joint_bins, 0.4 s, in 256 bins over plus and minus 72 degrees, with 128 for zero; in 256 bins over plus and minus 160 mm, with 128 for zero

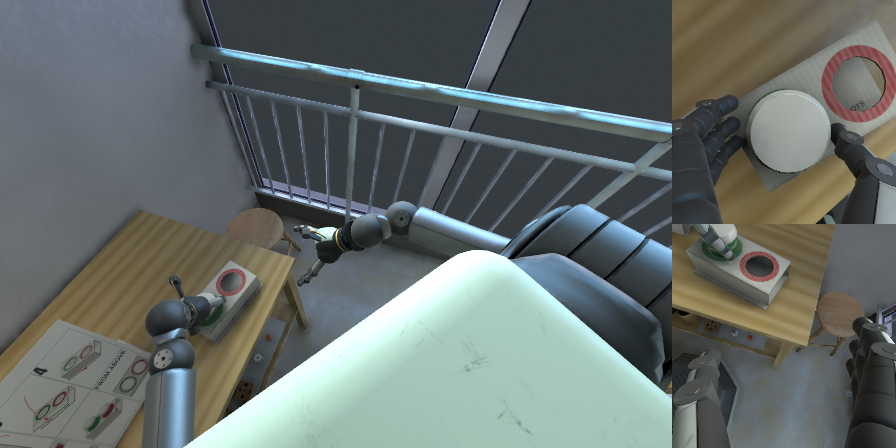R joints -7 45 -18 116 -42 -25 118, 468 -169 169, 49 51 -70, 82 -54 18, 126, tips 0 -75 145, 23 74 147, 0 74 147, -23 74 147. L joints -4 3 -17 99 5 -69 94, 525 133 78, 42 -6 -90, -15 -99 0, 89, tips 0 54 145, 23 -52 147, 0 -52 147, -23 -51 147. Torso joints 905. Base. Camera 113 -41 841, 48 -32 -82, -55 -83 0

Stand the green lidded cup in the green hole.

128 128 128 128 128 128 128 254 128 128 128 128 128 128 128 128 128 128 128 128 126 129 127 136 129 122 128 201 128 132 128 128 124 128 128 124 128 128 121 128 128 128 128 128
